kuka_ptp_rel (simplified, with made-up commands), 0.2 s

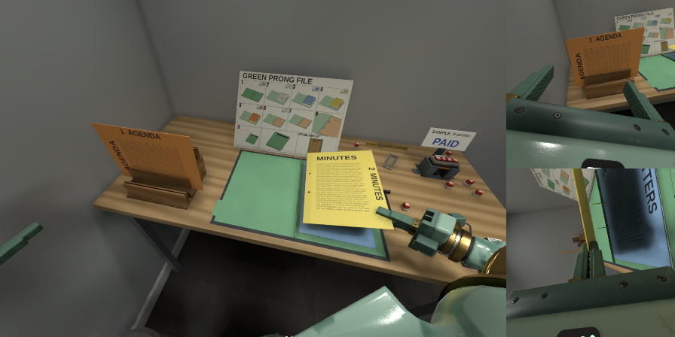R joints -42 15 50 117 -79 68 -19, 270 -434 108, 89 40 -22, -14 -21 -97, 1. L joints -6 51 15 116 -75 40 -89, 487 321 233, 75 -65 -7, -63 -69 -35, 110. Torso joints 331. Base. Head -22 46. Camera 143 -30 546, 65 -26 -72, -37 -93 0

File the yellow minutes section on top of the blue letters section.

R: PTP_REL {A1 0.40, A2 0.10, A3 -0.51, A4 -0.73, A5 -0.08, A6 -0.02, A7 -0.55}
R: GRIP(0.0)
L: PTP_REL {A1 0.04, A2 0.01, A3 -0.05, A4 -0.01, A5 -0.02, A6 -0.02, A7 0.03}
